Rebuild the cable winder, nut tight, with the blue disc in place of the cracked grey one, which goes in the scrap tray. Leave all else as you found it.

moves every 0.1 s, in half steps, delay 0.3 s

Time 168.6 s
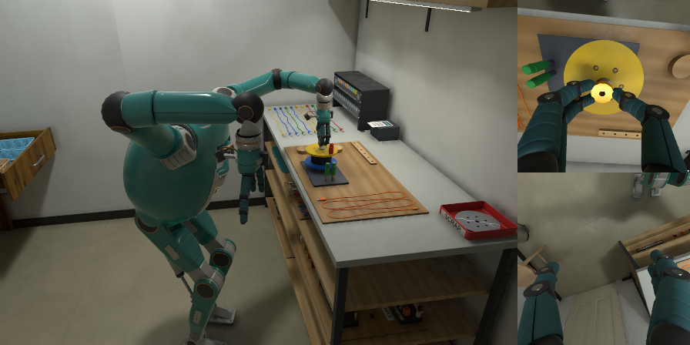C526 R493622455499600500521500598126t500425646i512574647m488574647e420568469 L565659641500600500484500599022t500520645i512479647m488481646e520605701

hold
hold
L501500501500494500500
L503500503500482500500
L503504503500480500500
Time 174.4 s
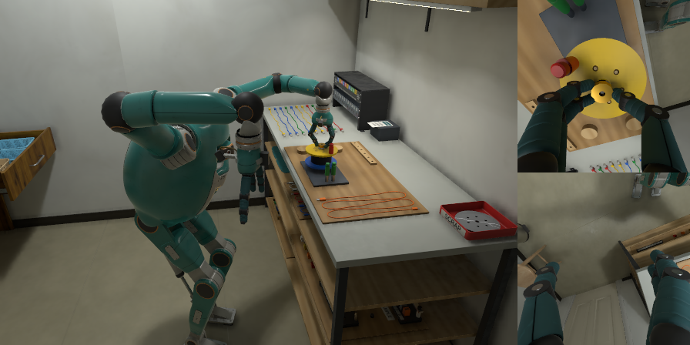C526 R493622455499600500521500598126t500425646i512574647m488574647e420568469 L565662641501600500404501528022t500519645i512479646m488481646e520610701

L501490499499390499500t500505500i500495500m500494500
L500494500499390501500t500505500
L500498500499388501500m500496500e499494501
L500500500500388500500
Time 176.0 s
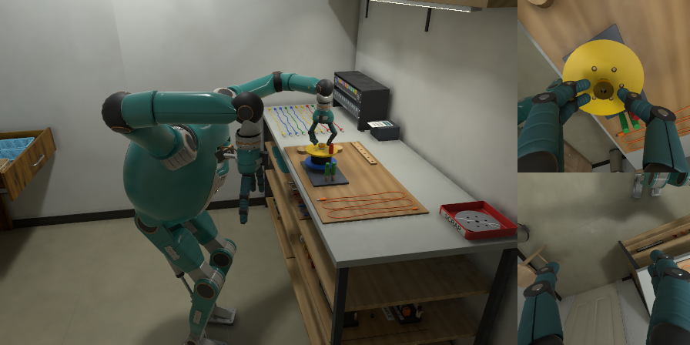C526 R493622455499600500521500598126t500425646i512574647m488574647e420568469 L566660641500600500595500468038t500528646i512473647m488473646e521608701

L500502500500390500500
L499504501500390500500
L500508500500390500500
L501510501500388500500e499494501
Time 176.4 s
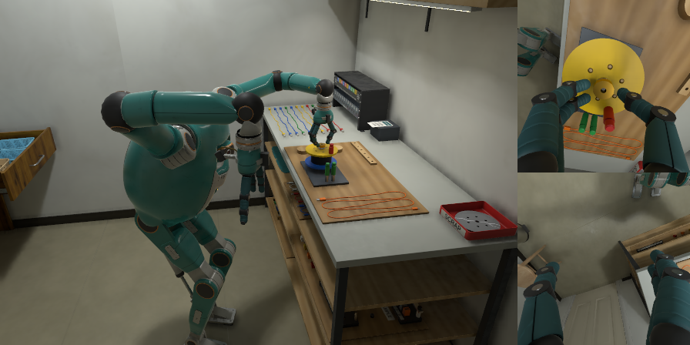C526 R493623455499600500521500598126t500425646i512574647m488574647e420567468 L566660641500600500588500547038t500528646i512473647m488473646e521607700

L500510500499396501500
L500506500499436501500
L500500500500476500500
L500500500
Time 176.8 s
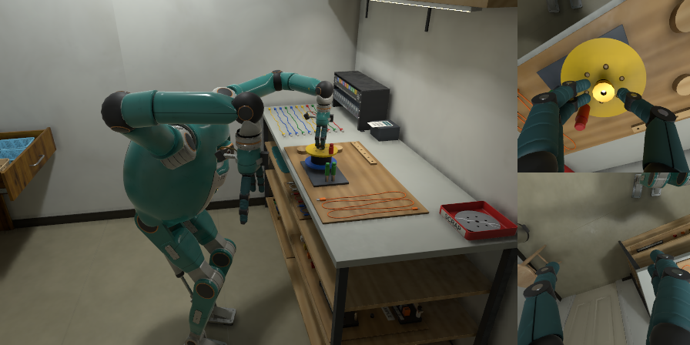C526 R493623455499600500521500598126t500425646i512574647m488574647e420567469 L566662641500600500527500596038t500528646i512473647m488473646e521606701

hold
Lt500496500i500504500m500504500
L500500500500502500500t500488500i500512500m500512500
L500500500500508500500t500488500i500512500
L500500500500530500500t500498500i500502500m500502500
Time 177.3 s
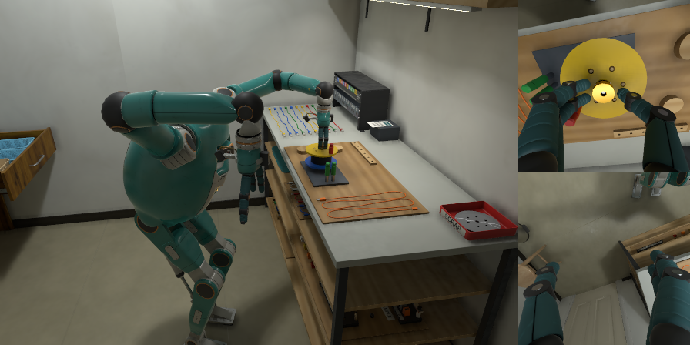C526 R493622455499600500521500598126t500425646i512574647m488574647e420568469 L566662641500600500507500600038t500528646i512473647m488473646e521606701

L500500497500556500500t500495497i500502498m500501498
L500502497500582500500t500489495i500507496m500505497
L500500500500600500500t500486494i500510496m500508497
L500500500500606500500
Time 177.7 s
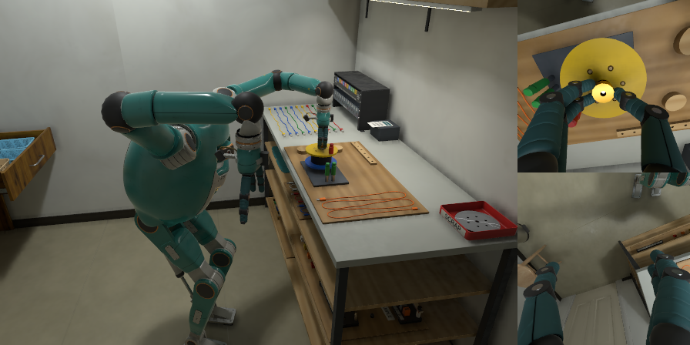C526 R493622455499600500521500598126t500425646i512574647m488574647e420568469 L566662641500600500517500599024t500522647i512480648m488481647e521606701

L500500500499608499500t500488496i500508498
L499498499499608499500e499498501
L499498499501608499500t500491498i500507499m500506499
L500500500501608499500t500491497
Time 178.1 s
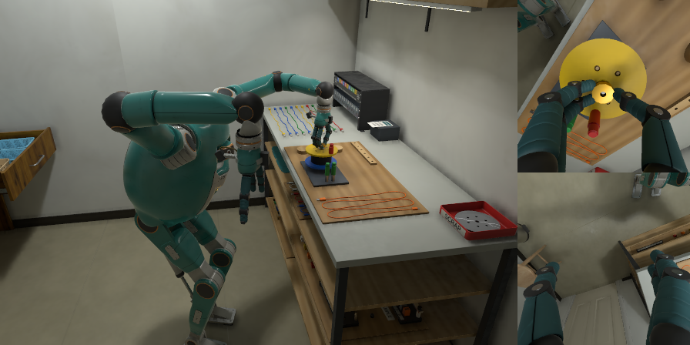C526 R493622455499600500521500598126t500425646i512574647m488574647e420568469 L566663641499600500575500566022t500520645i512481646m488482645e521607701

L500500500500608500500t500490496i500507498
L500500500500608500500t500490497
L500500500500608500500
L500500500500608500500e499496501
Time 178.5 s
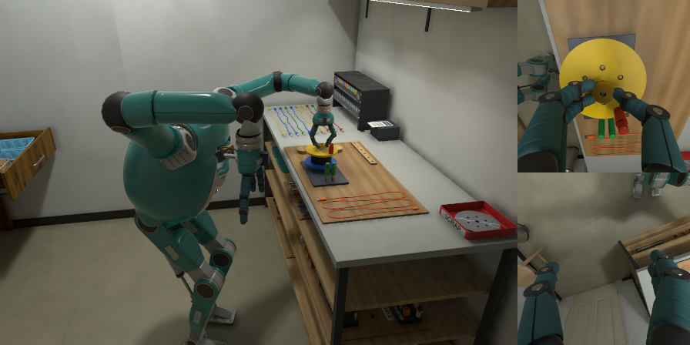C526 R493622455499600500521500598126t500425646i512574647m488574647e420568469 L566663641500600500600500492022t500521645i512481646m488482646e521608701

L500500500500608500500
L500500500500608497500
L500500500500608497500
L501500501500608500500
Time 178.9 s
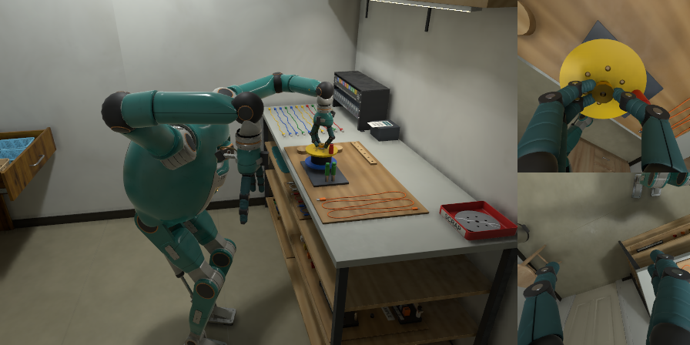C526 R493622455499600500521500598126t500425646i512574647m488574647e420568469 L566663640499600500564501423022t500520645i512481646m488482646e521608700

L501500501500608500500
L501500501500608500500t500489496
L501500501500608500500t500488495i500508497m500508497e499498501
L501500501500608500500t500486495i500509497m500509497
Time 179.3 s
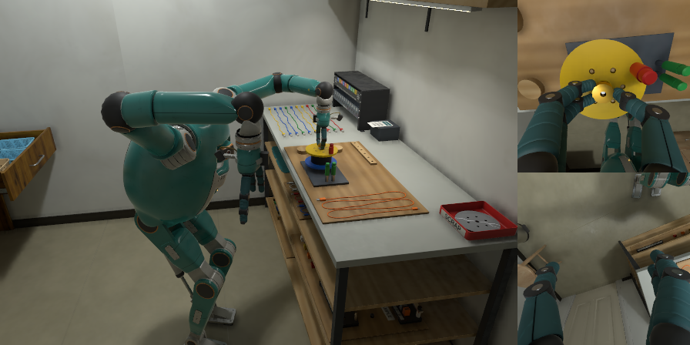C526 R493622455499600500521500598126t500425646i512574647m488574647e420568469 L566663640500600500490500401022t500521645i512481646m488482646e521609700

L501500501499608499500t500486494
L503500500499608499500i500509497
L503500500500608500500
L503500500501608499500
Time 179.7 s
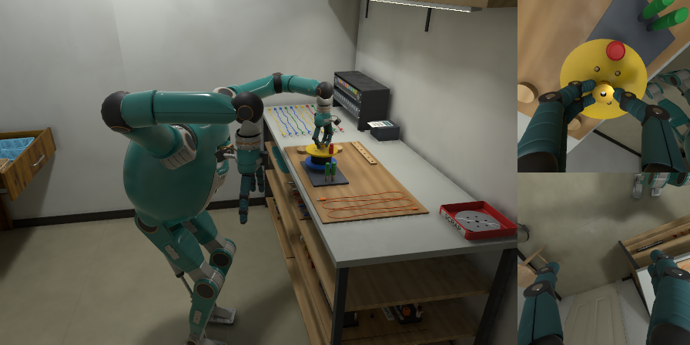C526 R493622455499600500521500598126t500425646i512574647m488574647e420567469 L566663641499600500422500438022t500521645i512481646m488482646e521609701

L503500500500600497500e499496501
L501500499500564500500
hold
hold
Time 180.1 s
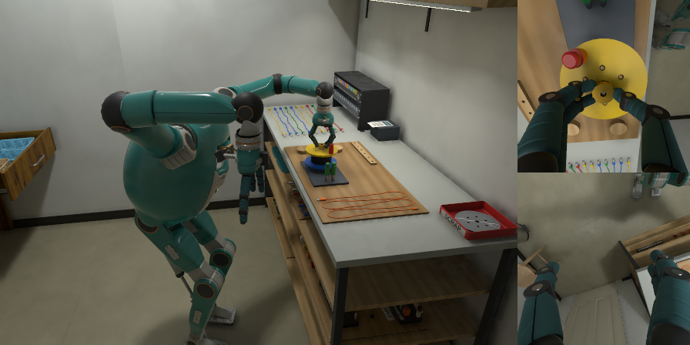C526 R493622455499600500521500598126t500425646i512574647m488574647e420567469 L566663641500600500401500512021t500521645i512481646m488482646e521610701

hold
L501498499499492499500t500489496i500507498m500506498
L501496499499478499500t500496499i500502499m500502499
L501492499500442500500t500501500i500499500m500499500
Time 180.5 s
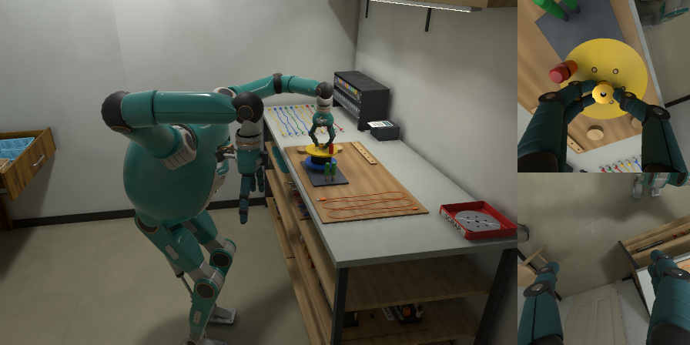C526 R493622455499600500521500598126t500425646i512574647m488574647e420568469 L566663641500600500408499539021t500520645i512481646m488482646e521610701

L501488499500408500500t500502500i500498500m500498500
L500488500500392500500t500503500i500497500m500497500
L500492500500388500500t500503499i500496500m500496500
L500496500499388501500t500504499i500494500m500494500
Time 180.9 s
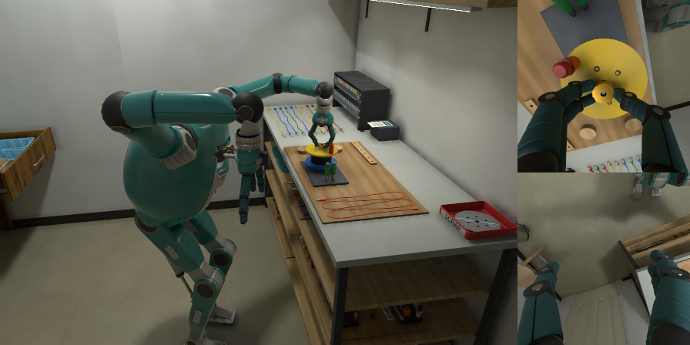C526 R493622455499600500521500598126t500425646i512574647m488574647e420568469 L566662641500600500402500520024t500522645i512481646m488481646e521610701

L500498500499388501500t500503500e497492503
L499500501500388500500m500496500
L500498500500388500500m500498501
L500500500500388500500
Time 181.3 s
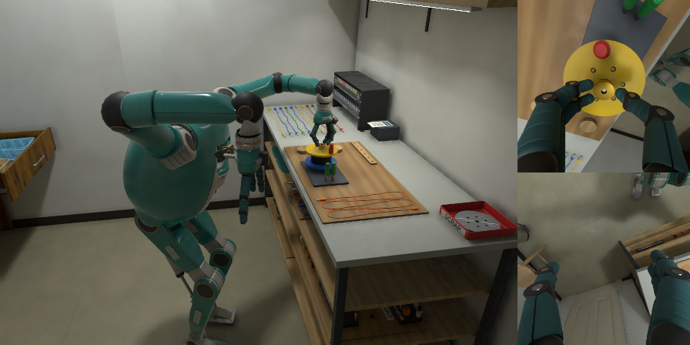C526 R493622455499600500521500598126t500425646i512574647m488574647e420568469 L566660641500600500418500443032t500526645i512477646m488477646e521609700

L500500500500388500500
L500502500500388500500
L500500500500388500500e497492503
L500500500500388500500
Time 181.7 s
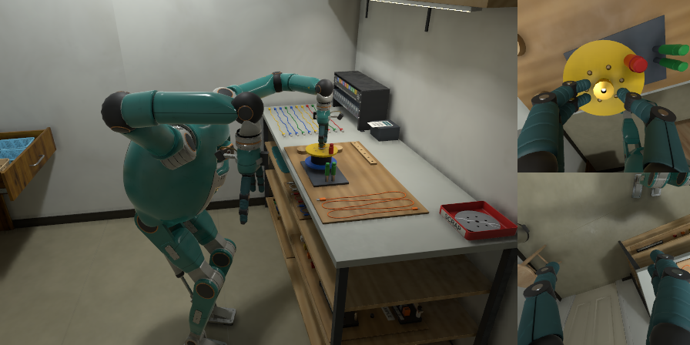C526 R493622455499600500521500598126t500425646i512574647m488574647e420568469 L566660641500600500486500401037t500528645i512474646m488474647e521608701

L500500500500390500500
L499500501500390500500
L499500501499388501500
L500500500499388501500
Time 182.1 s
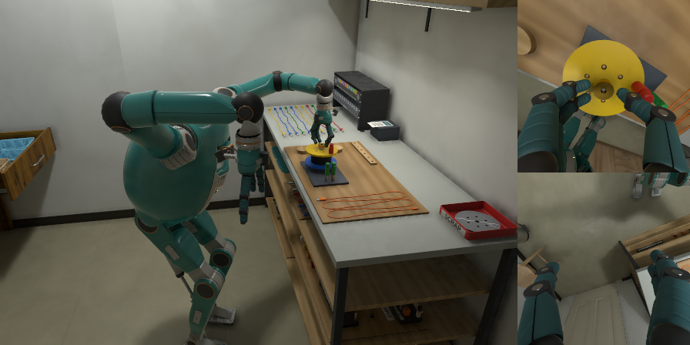C526 R493622455499600500521500598126t500425646i512574647m488574647e420568469 L566660641500600500564500423037t500528645i512474646m488473647e521607701

L500500500500388500500e499494501
L500500500500388500500
L500502500500388500500
L501504499500388500500
